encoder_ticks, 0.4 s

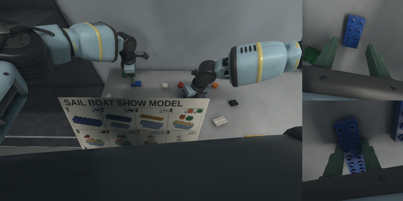R joints -45 140 46 108 93 -55 51, 475 -243 13, 0 0 -100, 19 -98 0, 31. L joints 126 6 -122 59 115 -68 -46, 623 70 59, 1 -1 -100, -100 3 -1, 50. Torso joints 389. Base. Head -4 58. Camera 189 -5 497, 53 -4 -85, -7 -100 0
1535,3637,2570,3279,3102,1424,2629,31,3483,2114,656,2715,3353,1279,1524,50,389,0,0,2048,2002,2709

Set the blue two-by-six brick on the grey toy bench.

1537,3636,2569,3281,3101,1425,2631,50,3483,2115,657,2715,3352,1278,1525,50,389,0,0,2048,2001,2708
